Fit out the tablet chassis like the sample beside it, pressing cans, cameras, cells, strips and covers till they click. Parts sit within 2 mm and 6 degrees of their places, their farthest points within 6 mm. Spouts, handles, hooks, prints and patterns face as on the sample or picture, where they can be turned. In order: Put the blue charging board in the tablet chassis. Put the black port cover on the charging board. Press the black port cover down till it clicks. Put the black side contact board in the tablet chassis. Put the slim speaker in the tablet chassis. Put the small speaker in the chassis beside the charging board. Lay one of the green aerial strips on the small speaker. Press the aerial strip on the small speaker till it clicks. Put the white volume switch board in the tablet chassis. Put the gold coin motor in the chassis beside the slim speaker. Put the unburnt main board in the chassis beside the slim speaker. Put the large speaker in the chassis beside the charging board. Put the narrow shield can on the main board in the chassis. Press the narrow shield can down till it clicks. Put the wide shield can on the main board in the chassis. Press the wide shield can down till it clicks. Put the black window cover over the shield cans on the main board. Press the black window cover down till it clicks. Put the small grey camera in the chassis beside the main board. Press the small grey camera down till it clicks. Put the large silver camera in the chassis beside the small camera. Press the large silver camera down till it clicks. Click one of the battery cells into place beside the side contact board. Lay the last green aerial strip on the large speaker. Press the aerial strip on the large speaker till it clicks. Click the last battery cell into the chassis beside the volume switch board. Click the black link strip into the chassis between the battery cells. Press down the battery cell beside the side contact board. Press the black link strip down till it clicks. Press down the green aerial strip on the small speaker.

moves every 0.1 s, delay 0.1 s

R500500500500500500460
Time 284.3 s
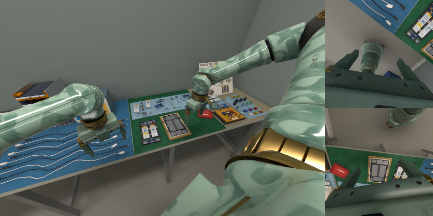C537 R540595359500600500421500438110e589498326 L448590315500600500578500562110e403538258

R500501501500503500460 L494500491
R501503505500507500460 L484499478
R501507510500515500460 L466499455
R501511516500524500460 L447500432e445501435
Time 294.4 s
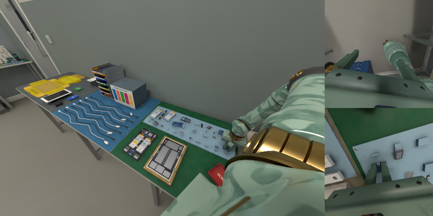C537 R598651349499600500415499553015e604528325 L380590224500600499578500562110e388536153

hold
R500500500
R500499500500500500497
R500497500500500500506
R497489499
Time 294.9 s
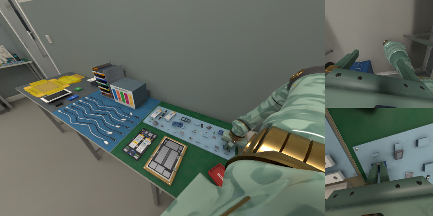C537 R598650349499600500415499553008e604528325 L380590224500600499578500562110e388536153

R490478497
R479476494
R466485490
R455495486
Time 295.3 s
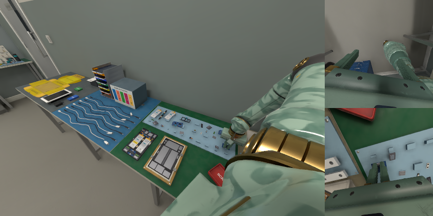C537 R593643347499600500415499553008e601520326 L380590224500600499578500562110e388536153

R448499484499499501500
R444500484
R444500484
R445501484
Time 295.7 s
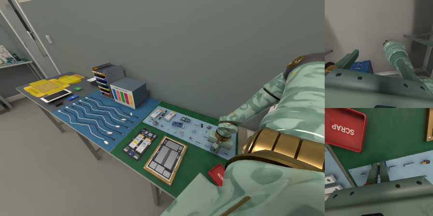C537 R571642341499600499415500552008e599521328 L380590224500600499578500562110e388536153

R445501484
R444500484501499500500
R445500484
R445500483500500500500
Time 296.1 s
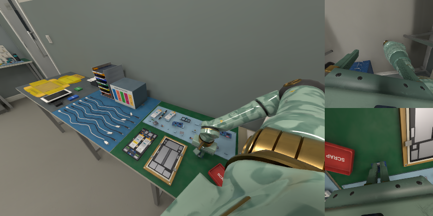C537 R551642335499600500414500551008e604538326 L380590224500600499578500562110e388536152

R445500483
R444500483
R443500482e458552509
R443500482500499500500e449530524
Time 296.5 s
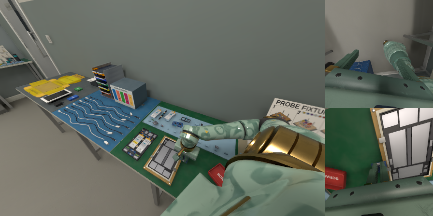C537 R525642327499600500414499551008e599570321 L380590224500600499578500562110e388536153

R444499483e444514532
R449500486500499500500e446507529
R457501488e453507520
R468504490e464506511
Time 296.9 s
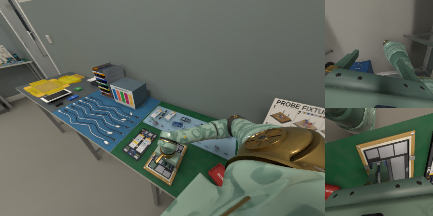C537 R503642320500600500413500550008e577579331 L380590224500600499578500562110e388536153

R480507493e477505505
R490507496
hold
R499501500
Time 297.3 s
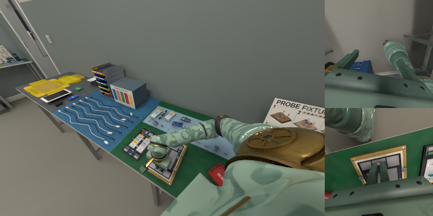C537 R495645317500600500414500550008e565581334 L380590224500600499578500562110e388536153

hold
hold
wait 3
R501504499501499498500e493497504
R501508498502499496500e488495506
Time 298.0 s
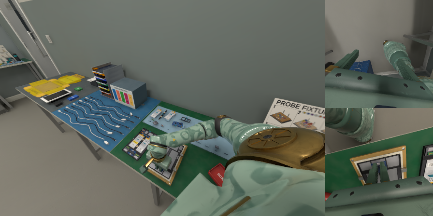C537 R495645317500600500414500550008e565582334 L380590224500600499578500562110e388536153

R500508499e489495505
R500505499e494497503
R499502499e496497503
R498501499e496497503
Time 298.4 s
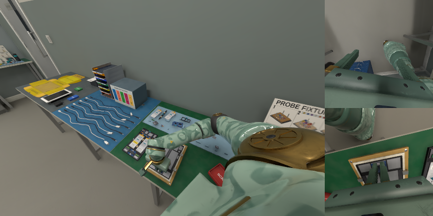C537 R495648317503600502413502550008e562580336 L380590224500600499578500562110e388536153

R498501499499499502500e500497502
R499501500498500503500e505496502
R500501500499500503500e505496502
R501501500500500502510e502496502
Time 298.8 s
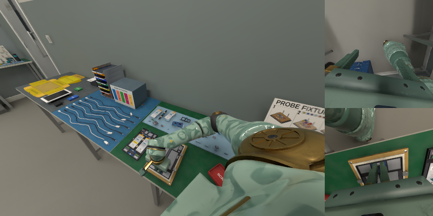C537 R495648317502600501413501549008e562579337 L380590224500600499578500562110e388536153

R501501500500500501504
R501500500
R501497500
R501493500500500500508
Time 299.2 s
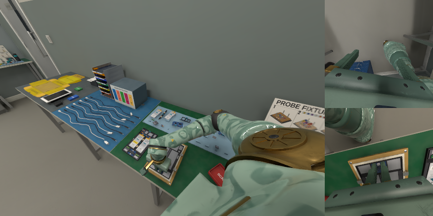C537 R495648317500600500413500549012e562577338 L380590224500600499578500562110e388536153

R500489500
R500488500
R500492500
hold
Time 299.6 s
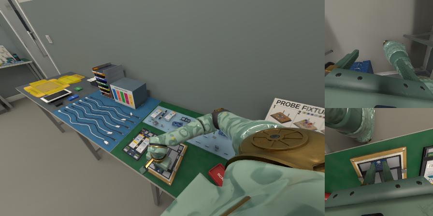C537 R495644317499600500413500549020e563576339 L380590224500600499578500562110e388536153

hold
hold
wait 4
R505496505500502500500
R511493511500505500524
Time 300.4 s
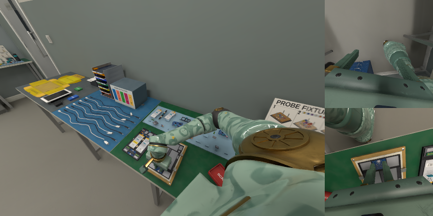C537 R495644317500600500413500550020e563575339 L380590224500600499578500562110e388536153

R520494520500509500500
R528497527500513500500
R534499534500516500500
R537500537500518500500
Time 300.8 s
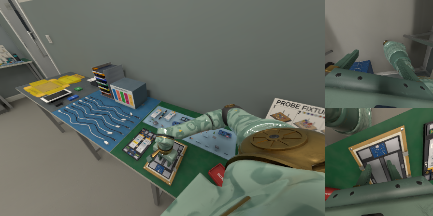C537 R504642326499600500422500562044e572571339 L380590224500600499578500562110e388536153

R539500538500519499500
R539500539500519499500
R539500539500519500500
R539500539500519500500
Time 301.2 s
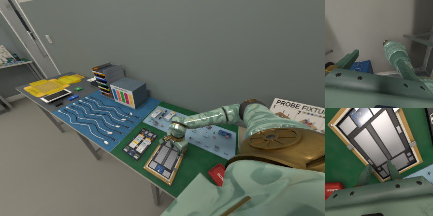C537 R520642343500600499441500581044e586562336 L380590224500600499578500562110e388536153

R539500539500519500500
R539500539501519500500
R539499539501518500500
R539499538500518500500
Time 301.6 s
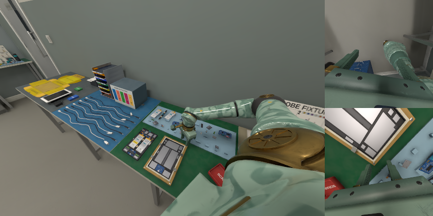C537 R536642359499600499466500594044e594555332 L380590224500600499578500562110e388536153

R539500538500519500500
R539500539500519499500
R539500538501518499500
R539500538501519500500
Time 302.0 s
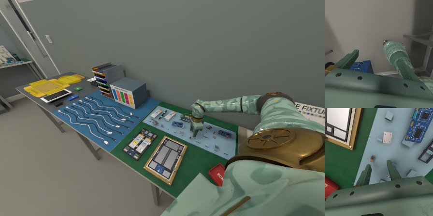C537 R550642373499600499489501599044e597552331 L380590224500600499578500562110e388536153

R539499539501519500500
R538500538500518500500
R533502533500516499500
R527505527501513499500
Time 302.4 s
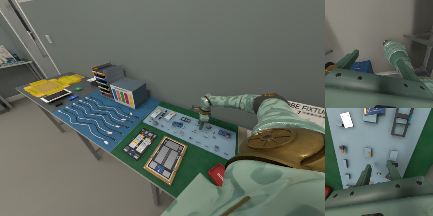C537 R568642391498600499519501598044e595554332 L380590224500600499578500562110e388536153

R518511518501509499500
R511514510500505499500
R504510504500502500500
R500504501
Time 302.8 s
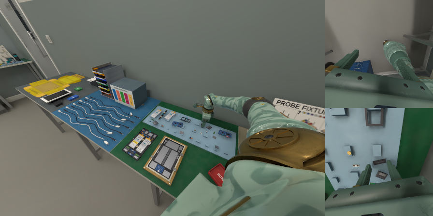C537 R574646398499600499530501595044e589559335 L380590224500600499578500562110e388536152

hold
R500500500
hold
hold
hold
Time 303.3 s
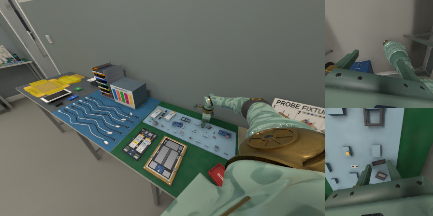C537 R574647399498600500530501595044e588560335 L380590224500600499578500562110e388536152

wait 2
R499504500
R499509500500501499500
R499509500
R500506500
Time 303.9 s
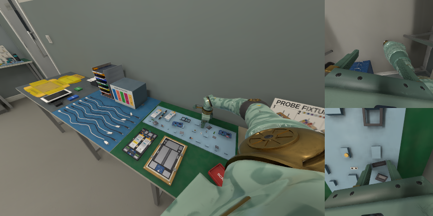C537 R574649399499600500531501595044e587561335 L380590224500600499578500562110e388536153

R500503500
R500502499
hold
hold
R500501500499500500493
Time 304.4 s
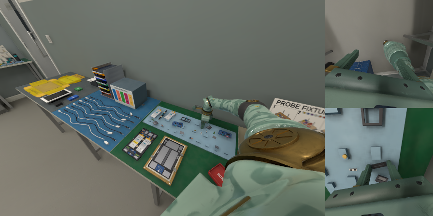C537 R574650399499600500531500595044e586563335 L380590224500600499578500562110e388536153

hold
hold
R500501500500499500497
R500500500
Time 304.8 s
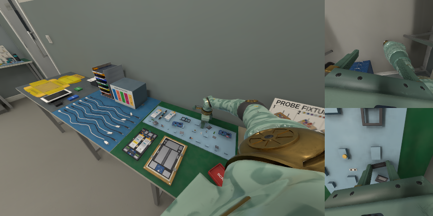C537 R574650399499600499531501595039e585563336 L380590224500600499578500562110e388536153

R500498499
R498489497500499500500
R493476493500497500500
R486474486500493500500
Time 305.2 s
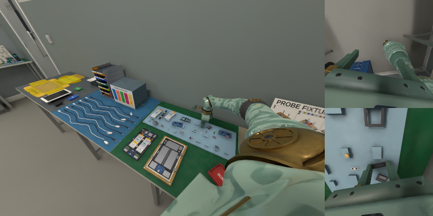C537 R573648398499600499530501596039e587561335 L380590224500600499578500562110e388536152

R477483477500489501500
R470494469499485501500
R465499465499483500500
R462500462499481500500
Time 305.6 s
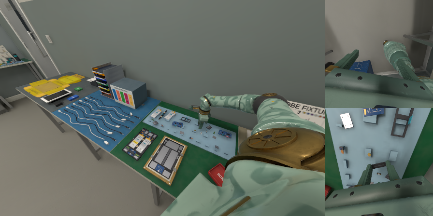C537 R563642388500600499512501599039e594554332 L380590224500600499578500562110e388536153

R461499462500481501500
R461500461500481501500
R461500461499481500500
R462500462499481500500
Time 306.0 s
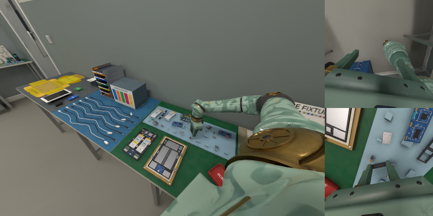C537 R548642371500600500485500599039e597552331 L380590224500600499578500562110e388536153

R461500462500482501500
R462500461500482501500
R462500461499481500500
R462500462499481500500
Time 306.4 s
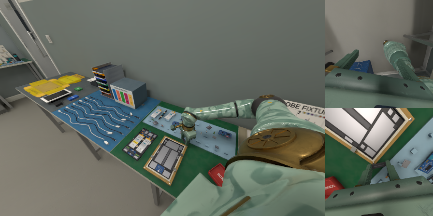C537 R532642355500600500459500591039e594555332 L380590224500600499578500562110e388536153

R461500462500481500500
R462500462500482500500
R462499461499482500500
R462499462499481501500
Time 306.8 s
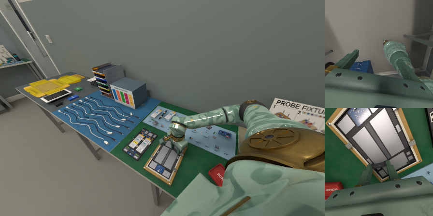C537 R516642339500600500436500577039e586563335 L380590224500600499578500562110e388536153

R461500462500481501500
R465501464500483500500
R470502469500485500500
R478504477500489500500
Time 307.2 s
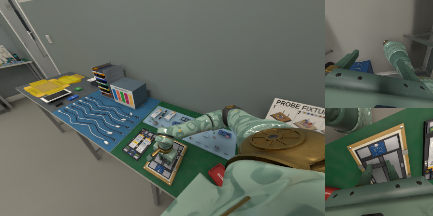C537 R501642324500600500418500558039e572571338 L380590224500600499578500562110e388536153

R486508485500493500500
R493508492500496500500
R497504497
hold
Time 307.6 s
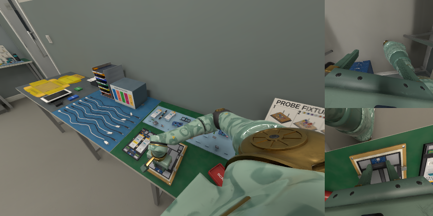C537 R496645318501600500413500550039e564576339 L380590224500600499578500562110e388536153

hold
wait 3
R501504500
R501508500
R501508500
